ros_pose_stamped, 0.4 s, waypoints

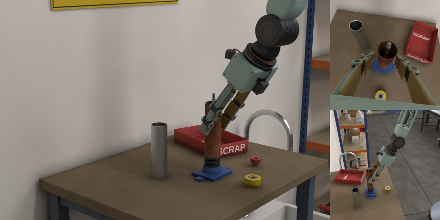R 875 -1 160, 56 0 -83, 0 -100 0, 72. Camera -50 1234 577, 65 -72 -24, -74 -67 0
pose: {position: {x: 0.8754, y: -0.0011, z: 0.1602}, orientation: {x: 0.957, y: -0.001, z: 0.292, w: 0.001}}
gripper: {position: 0.0718}

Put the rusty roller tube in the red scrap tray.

pose: {position: {x: 0.8753, y: -0.0011, z: 0.1601}, orientation: {x: 0.956, y: 0.000, z: 0.292, w: 0.001}}
gripper: {position: 0.0217}
